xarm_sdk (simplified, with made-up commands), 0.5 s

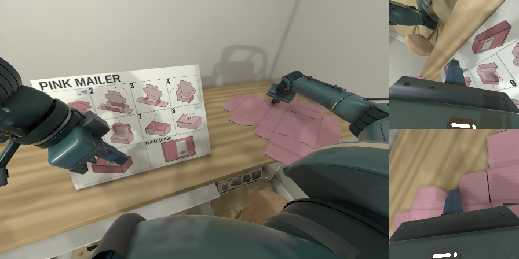R 503 -712 816, 43 -46 -78, -84 -53 -15, 0. L 333 43 940, 9 -36 -93, 97 26 0, 0. Base. Head -25 42. Camera 105 -35 1183, 67 -31 -67, -42 -91 0
right.set_servo_cartesian([503.1, -712.0, 816.2, -169.3, -37.5, -64.4])
right.set_gripper_position(0)
left.set_servo_cartesian([333.3, 43.4, 940.3, -180.0, 21.8, 104.8])
left.set_gripper_position(0)
base.move(0.0, 0.0, 0.0)
head.move(-25.0, 42.0)

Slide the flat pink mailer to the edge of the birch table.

right.set_servo_cartesian([494.6, -747.8, 835.2, -170.2, -35.3, -65.6])
right.set_gripper_position(2)
left.set_servo_cartesian([333.6, 42.9, 940.4, -180.0, 21.8, 104.8])
left.set_gripper_position(4)
base.move(0.1, -0.1, 0.0)
